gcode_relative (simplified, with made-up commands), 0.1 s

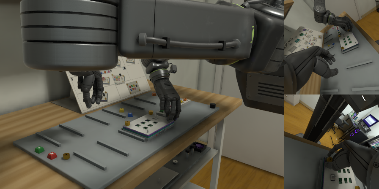R 356 -3 49, 0 0 -100, -90 43 0, 15, tips 16 24 105, 21 55 105, 0 49 105, -9 35 51, -18 34 46. L 443 243 139, 0 0 -100, -34 94 0, 21, tips 13 -22 104, 20 -57 105, 5 -56 106, -8 -34 55, -18 -33 50. Base. Camera -41 673 361, 58 -76 -30, -79 -61 3

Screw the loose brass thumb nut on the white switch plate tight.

T1 G91 G1 X0.0 Y0.0 Z0.0 A0.0 B0.0 C0.0 S14.6
T1 M100 (thumb) -1.3 1.6 0.0
T1 M100 (index) 0.7 -1.4 -0.1
T1 M100 (middle) 1.6 0.6 0.0
T2 G91 G1 X0.0 Y0.0 Z0.0 A0.0 B0.0 C0.0 S21.4
